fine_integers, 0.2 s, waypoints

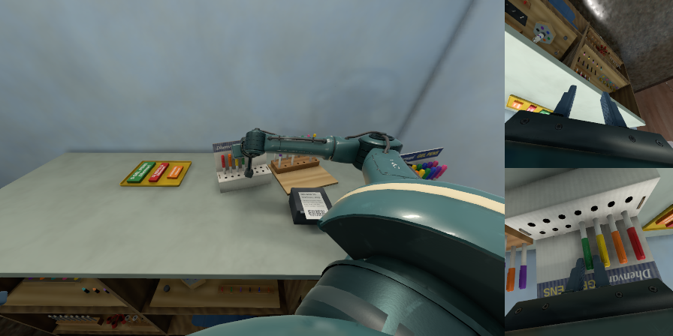R 573 -407 140, 72 -30 -62, 39 92 0, 17. L 467 244 139, 42 -7 -90, 17 99 0, 46. Base. Head -40 36. Camera 97 -56 494, 62 -52 -58, -64 -77 0
57341,-40688,13994,4511,22088,-2124,1668,46673,24385,13851,2327,26923,-508,4561,0,0,0,-6984,6212

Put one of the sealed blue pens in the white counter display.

55665,-40194,15394,4512,22092,-2132,1668,46672,24385,13853,2328,26923,-507,4560,4,9,4,-6978,6212
